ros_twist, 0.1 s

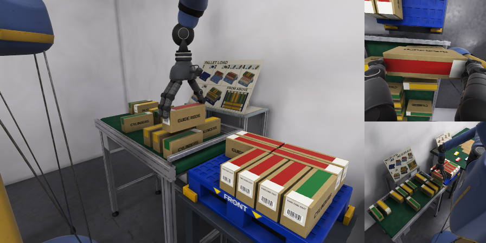R 340 -580 192, 1 1 -100, -90 44 0, 152, tips 0 -99 172, 15 97 173, -15 98 173. Base. Camera -343 -879 372, 87 39 -30, 41 -91 -2

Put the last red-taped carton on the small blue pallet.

twist: {linear: {x: -0.150, y: -0.248, z: -0.004}, angular: {x: 0.00, y: 0.00, z: 0.00}}
gripper: {position: 0.152}
thumb: {thumb_x: 0.000, thumb_y: 0.000, thumb_z: 0.000}
index: {index_x: 0.000, index_y: 0.000, index_z: 0.000}
middle: {middle_x: 0.000, middle_y: 0.000, middle_z: 0.000}
cmd_vel: {linear: {x: 0.000, y: 0.000}, angular: {z: 0.00}}
